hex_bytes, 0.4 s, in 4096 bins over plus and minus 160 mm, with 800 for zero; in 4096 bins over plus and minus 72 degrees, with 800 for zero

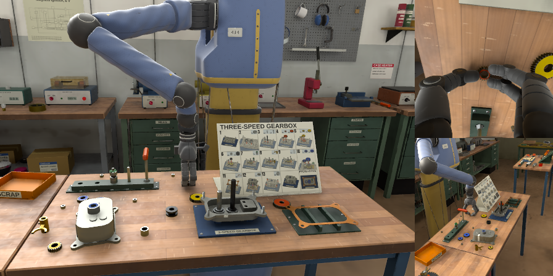R -66 542 1105, 0 100 0, 18 0 -98, 15, tips 0 -20 158, 15 17 160, -15 17 160. Base. Camera 552, 1 31 95, 100 -2 0

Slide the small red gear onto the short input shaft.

80881675B800800800FFF800800800800800800800800800800800800
